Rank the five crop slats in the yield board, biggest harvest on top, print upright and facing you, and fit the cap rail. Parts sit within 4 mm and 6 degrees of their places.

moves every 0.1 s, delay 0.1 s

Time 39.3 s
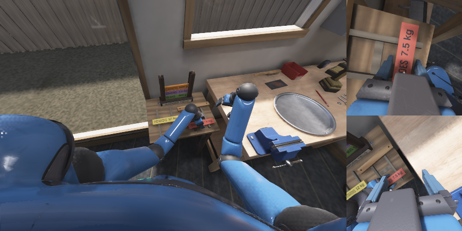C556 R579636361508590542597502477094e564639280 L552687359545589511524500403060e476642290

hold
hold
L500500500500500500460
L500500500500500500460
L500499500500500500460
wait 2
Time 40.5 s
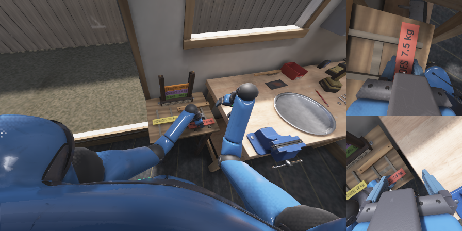C556 R579636361508590542597502477094e564639280 L552686359545589512524500403044e476642290

L495469504504501501500
L491460509510501502500
L488458512515500503500
L486461514518500504500
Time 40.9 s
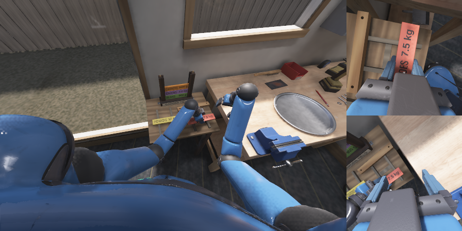C556 R579636361508590542597502477094e564639280 L549670363542587523524514404044e476643290

L485465515518500505500
L484467517519500505500
L484468518519500504500
L482468519519500504500
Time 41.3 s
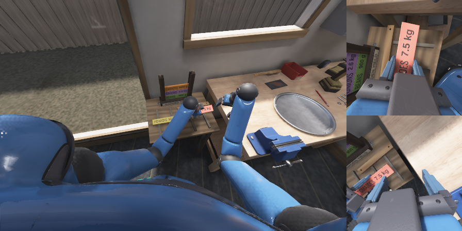C556 R579636361508590542597502477094e564639280 L542655370537580547521542412044e475644287

L481468520519500504500
L481468520518500504500
L481469521519500504500
L480471522519501505500
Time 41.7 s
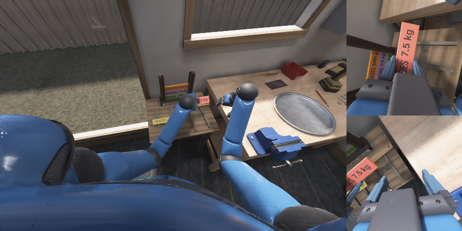C556 R579636361508590542597502477094e564639280 L533641379532565568517567428044e472645286

L480472522519501505500
L480471523519500504500
L480472524519500504500
L479474525519500504500
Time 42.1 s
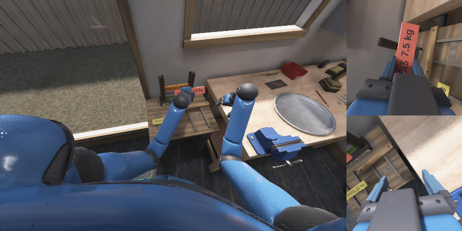C556 R579636361508590542597502477094e564639280 L524629390529546584511586449044e469646286

L479475526519500504500
L479477527519500504500
L480479528519500504500
L481481529519500504500
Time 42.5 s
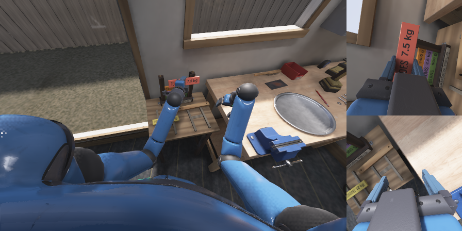C556 R579636361508590542597502477094e564639280 L515619402527522594505597476044e466647287

L482483532518501503500
L482487536515501503500
L485493534511500502500
L490498527506500501500
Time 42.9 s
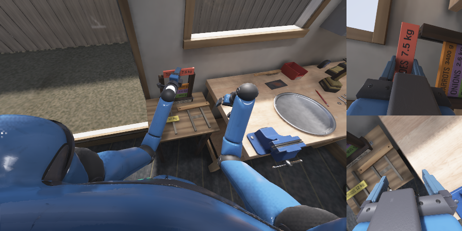C556 R579636361508590542597502477094e564639280 L508613417528501596500600499044e464644293

L495501517
L498500507
hold
hold
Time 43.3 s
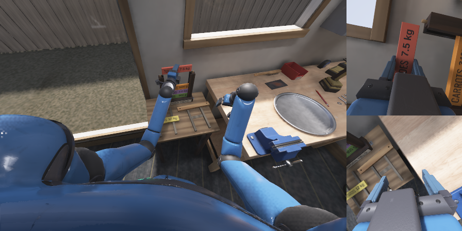C556 R579636361508590542597502477094e564639280 L506613422528500596500600500044e464643296

hold
hold
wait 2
L501506500
L501512501
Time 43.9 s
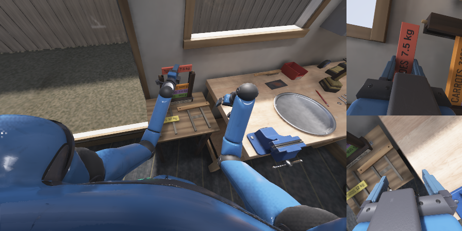C556 R579636361508590542597502477094e564639280 L506614422528500596500600500044e464643296

L501514501
L500513500
L500515499
L500517499
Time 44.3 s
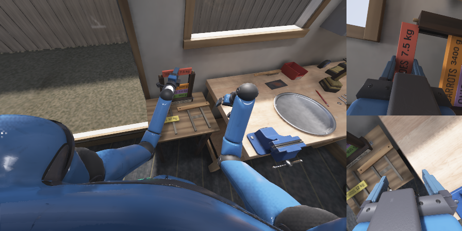C556 R579636361508590542597502477094e564639280 L507621422528500596500600500044e464644294

L500526500
L500533500
L499528500
L500519500
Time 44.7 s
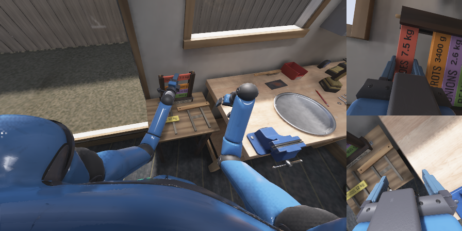C556 R579636361508590542597502477094e564639280 L506633422528500596500600500044e463645292

L500510499
hold
hold
hold
L500499500500500500516
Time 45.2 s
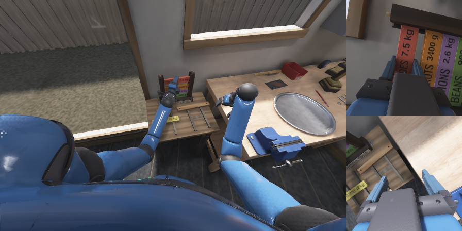C556 R579636361508590542597502477094e564639280 L507636422528500596500600500044e463645291

hold
hold
hold
hold
hold
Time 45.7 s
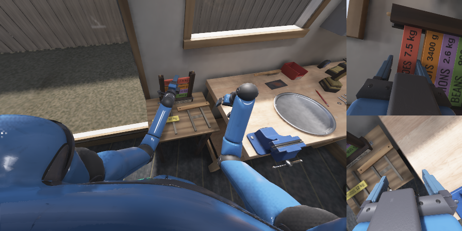C556 R579636361508590542597502477094e564639280 L507636422528500596500600500060e463645291

L500500500497498499500
L499500501493496499500
L499500502489494498500
L499500502485492498500
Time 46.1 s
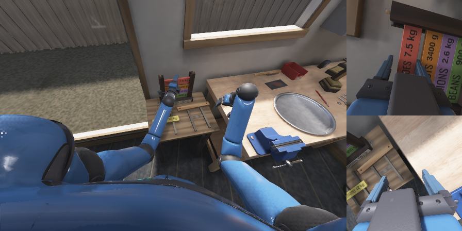C556 R579636361508590542597502477094e564639280 L506636423523509597502599490060e464645292

L499500502484491498500
L499501502483491499500
L498501502483491500500
L499502502483491500500
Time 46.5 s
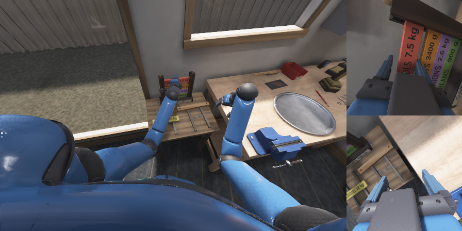C556 R579636361508590542597502477094e564639280 L506637424510533594507594466060e469641299

L499503502483492500500
L498503502482492501500
L498504501482492502500
L499504501482493502500
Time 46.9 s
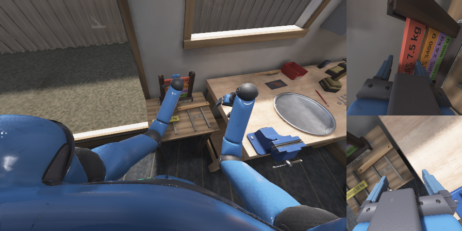C556 R579636361508590542597502477094e564639280 L505638425498557582511582444060e474633309

L499505501483493502500
L499505501483493503500
L500503500487495502500
L500502498493498501500
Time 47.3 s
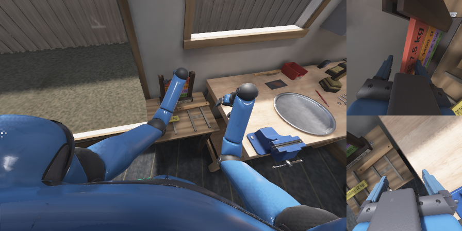C556 R579636361508590542597502477094e564639280 L505640425488575565515566427060e479622318

L500503496497499501500
L501502495
L501497490
L501492482
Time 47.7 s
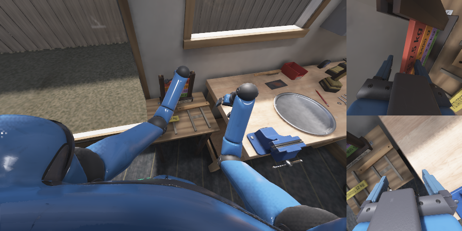C556 R579636361508590542597502477094e564639280 L505641422487576563515565425060e480623317

L500489471498501498500
L495492457494502494500
L490499449490502491500
L484509449487503489500
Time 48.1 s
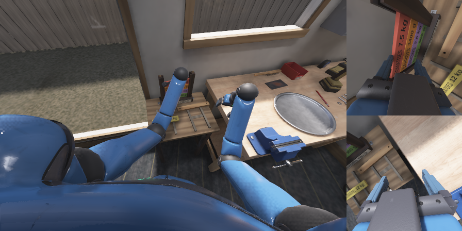C556 R579636361508590542597502477094e564639280 L503638405495582557518557420060e476631310

L481518452486503487500
L480525455485503487500
L479529458485504487500
L479532460486504487500
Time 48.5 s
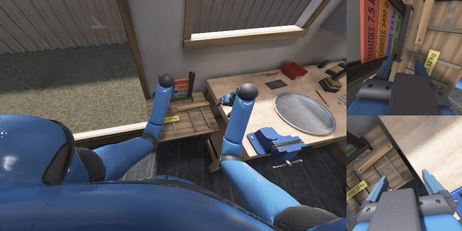C556 R579636361508590542597502478094e564639280 L495648385514591539522535409060e465640301

L479536463486504487500
L480539466485504487500
L483540471486503488500
L486541477488503489500
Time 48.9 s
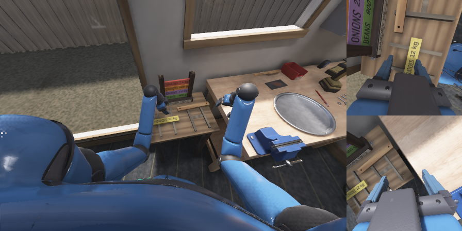C556 R579636361508590542597502478094e564639280 L486664370534592518522511403060e455647290

L491536484491502492500
L496528491495501496500
L499517496498501498500
L499507499
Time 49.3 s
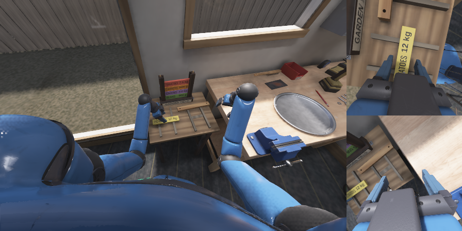C556 R579636361508590542597502477094e564639280 L484677365542590509519500402060e452649284

hold
hold
hold
L503510500
L506520501
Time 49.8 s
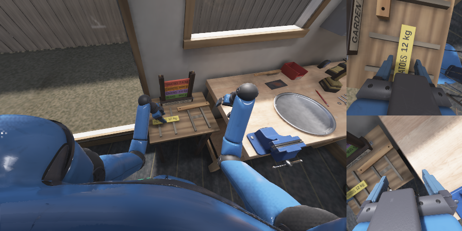C556 R579636361508590542597502477094e564639280 L484678366542590509519500402060e452649284

L506523501
L505520501
L503512500
L501504500
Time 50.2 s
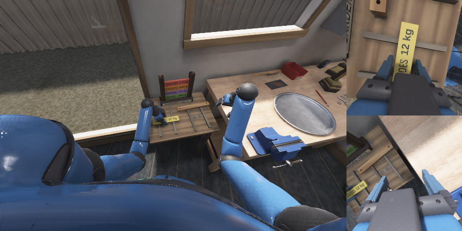C556 R579636361508590542597502477094e564639280 L486687366542590508519500402060e453649283

hold
hold
L500499500500500500460
L500499500500500500460
L500499500500500500460
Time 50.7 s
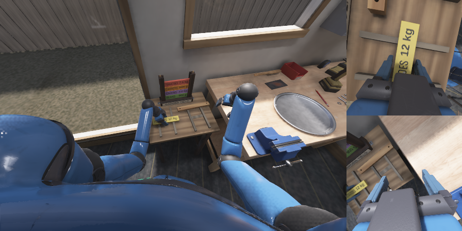C556 R579636361508590542597502477094e564639280 L486687366542590509519500402060e453649283

hold
L500500500500500500460
L500500499500500500490
L500498500500500500490
L500488500500500500490
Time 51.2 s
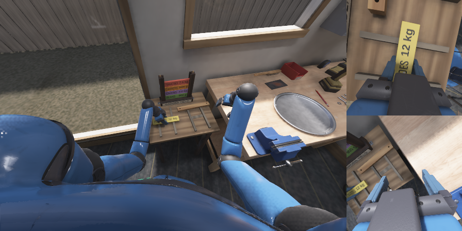C556 R579636361508590542597502477094e564639280 L486687366542590509519500402044e453649283

L501475502502500501500
L504465505508500502500
L506460508513500503500
L507462510516500503500
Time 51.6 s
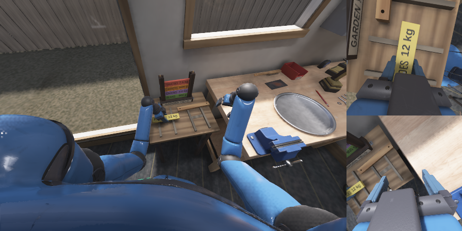C556 R579636361508590542597502477094e564639279 L487676367540590516519509402044e454649283

L507466512518500503500
L508468513519500503500
L509468514519500503500
L509468514519500504500
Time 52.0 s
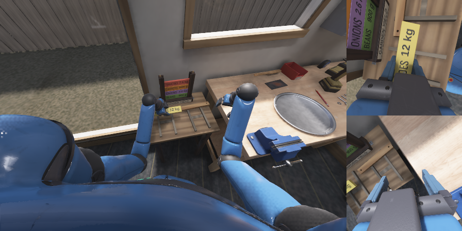C556 R579636361508590542597502477094e564639280 L491660373535584540518536408044e455650281

L510468515519500504500
L510468517519500503500
L510469518518500503500
L510469518518500504500
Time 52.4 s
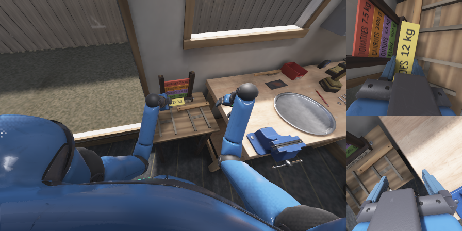C556 R579636361508590542597502477094e564639280 L495646380531571563516561422044e457650281

L510469519519500504500
L511470520519500503500
L511471520519500503500
L510472521519500504500
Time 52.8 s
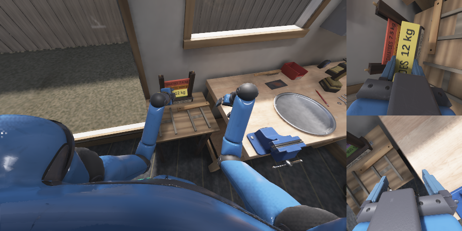C556 R579636361508590542597502477094e564639280 L500633389527553580511581443044e460649282

L510473523519500504500
L509474525519500503500
L509476526519500503500
L508478527519500504500
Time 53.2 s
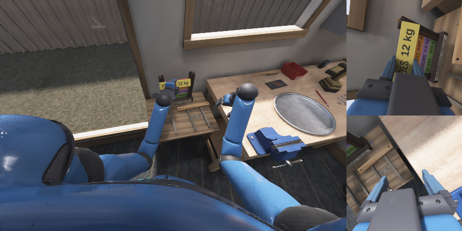C556 R579636361508590542597502477094e564639280 L504621400525529592506595468044e462648285

L506480529519500504500
L504485533517500503500
L501490536514500502500
L499496531509500501500
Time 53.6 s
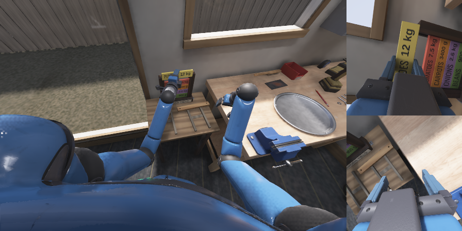C556 R579636361508590542597502477094e564639280 L507614414524505597501600495044e464645292

L497501523
L497501512
hold
hold
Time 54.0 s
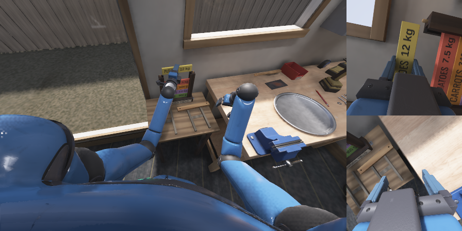C556 R579636361508590542597502477094e564639279 L506613422524500597500600500044e465643296

hold
hold
hold
hold
L500507500500501501500
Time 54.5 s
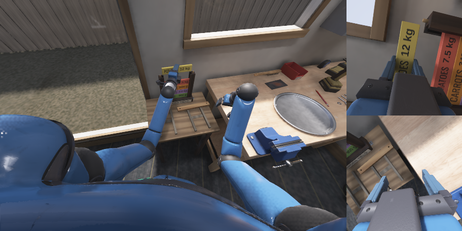C556 R579636361508590542597502477094e564639279 L506613422524500597500600500044e465643296

L500514500
L500516500
L500515500
L500516500
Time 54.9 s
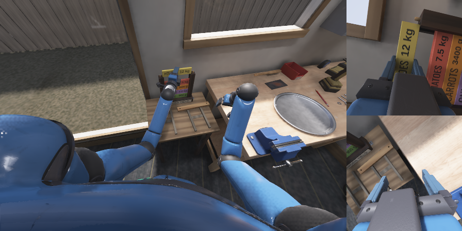C556 R579636361508590542597502477094e564639280 L506620422525500597499600500044e464644294

L500515500
L500510500
hold
hold
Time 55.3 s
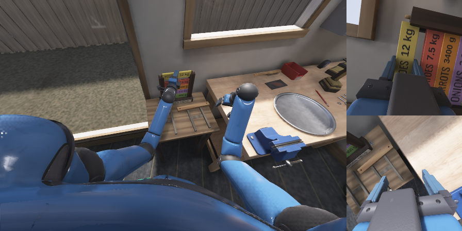C556 R579636361508590542597502477094e564639280 L506625422525500597499600500044e464644293

hold
L500499500500500500516
hold
hold
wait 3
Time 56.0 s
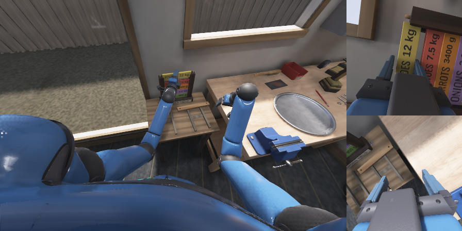C556 R579636361508590542597502477094e564639280 L506624422525500597499600500060e464644293

L500500500498499499500
L500500500493496499500
L499500501489494498500
L499500502486493498500
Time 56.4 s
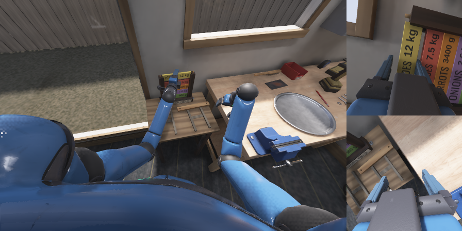C556 R579636361508590542597502477094e564639280 L506625423521507598501600493060e465643295

L499500502484492498500
L499501502483491498500
L499501502483491499500
L499502502483492500500
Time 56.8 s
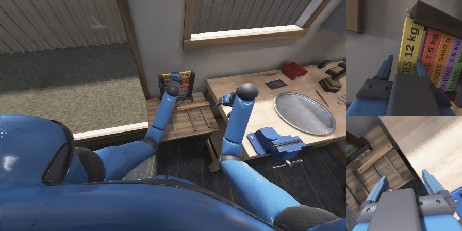C556 R579636361508590542597502477094e564639280 L506625424509530595506595469060e470638302

L499503502482492500500
L499503502482493501500
L499504501483493501500
L499504501483493501500
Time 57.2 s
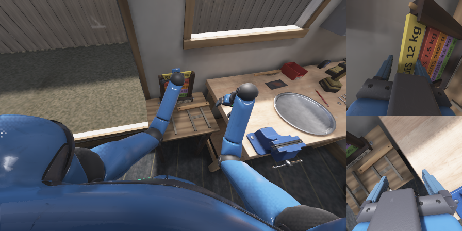C556 R579636361508590542597502477094e564639280 L505627425498554584510584446060e476630312

L499505501482494502500
L499505501483494503500
L500504500487495502500
L501502498492497501500
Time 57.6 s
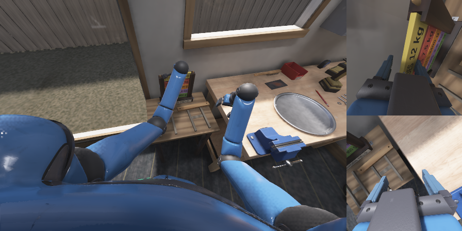C556 R579636361508590542597502477094e564639280 L505629425489573567514568428060e480619321

L500502496
L500501495
L502498490
L505492482
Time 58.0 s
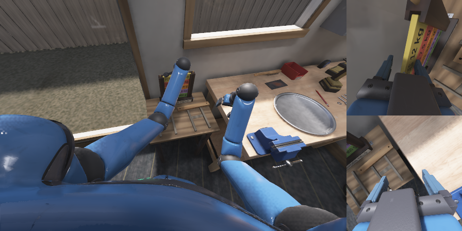C556 R579636361508590542597502477094e564639280 L505630423487576563515564425060e481619320

L513493473497501497500
L522501465493502493500
L529513466490502490500
L530526473488502488500
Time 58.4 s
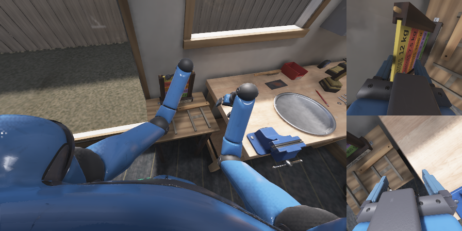C556 R579636361508590542597502477094e564639280 L512629410494581558518558421060e483623316

L529533481487503486500
L528538486487503486500
L526540489487503486500
L524541491487503486500
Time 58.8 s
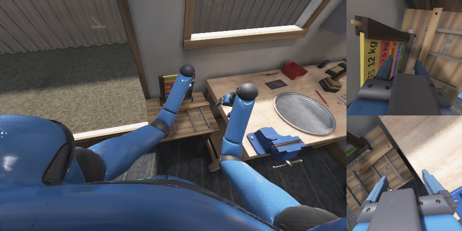C556 R579636361508590542597502477094e564639280 L525644402513590542524538411060e482625314

L523541493487503486500
L521541494487503485500
L518541496488503486500
L515541497489502487500
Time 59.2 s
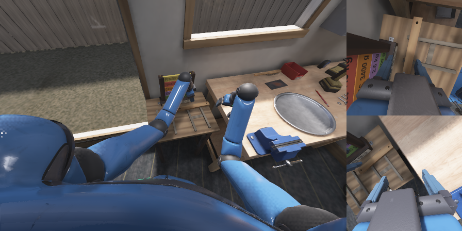C556 R579636361508590542597502477094e564639280 L535663399534592522525514404060e479624317

L511535498491502490500
L506526499495501494500
L503515500499500497500
L500507500500500499500
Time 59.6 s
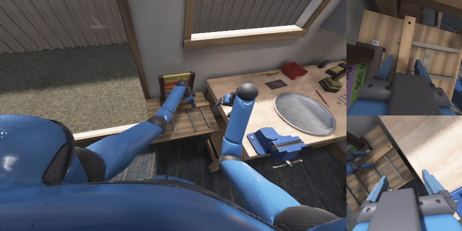C556 R579636361508590542597502477094e564639279 L539676398545589511524500403060e479622319

hold
hold
hold
L503510500
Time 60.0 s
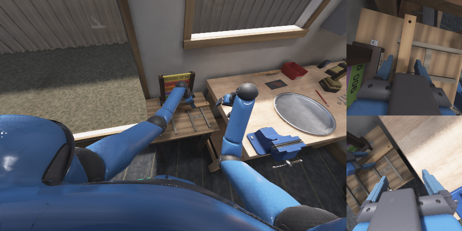C556 R579636361508590542597502477094e564639280 L539677399545588511524500403060e479621319

L506520501
L507522502
L507519502
L504512501
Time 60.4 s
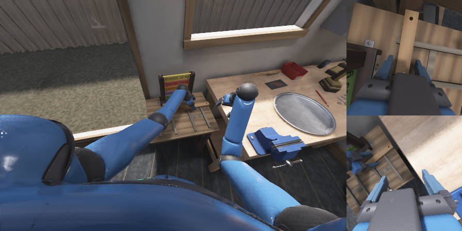C556 R579636361508590542597502477094e564639280 L542686399545588511524500403060e481617322

hold
hold
hold
L500499499500500500460
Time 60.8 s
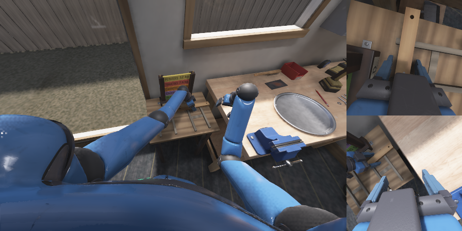C556 R579636361508590542597502477094e564639280 L542687399545588511524500403060e482616323

L500500500500500500460
L500500500500500500460
hold
hold
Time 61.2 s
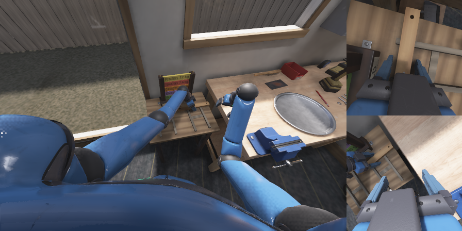C556 R579636361508590542597502477094e564639280 L542687399545588511524500403049e482616323

L500499500500500500460
L500500500500500500490
L500499500500500500490
L500498499500500500490
L500489496
